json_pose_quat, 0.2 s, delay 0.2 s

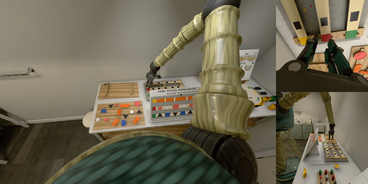R 701 -455 96, 11 12 -99, -68 74 1, 28. Base. Head -27 50. Camera 121 -42 819, 57 -29 -77, -45 -89 0
{"arm": {"position": [0.701, -0.455, 0.096], "rotation": [0.074, -0.361, 0.929, 0.034], "gripper": 0.028}, "base": [0.000, 0.000, 0.000], "head": [-0.470, 0.868]}

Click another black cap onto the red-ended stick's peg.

{"arm": {"position": [0.769, -0.357, 0.096], "rotation": [0.104, -0.292, 0.950, 0.036]}}
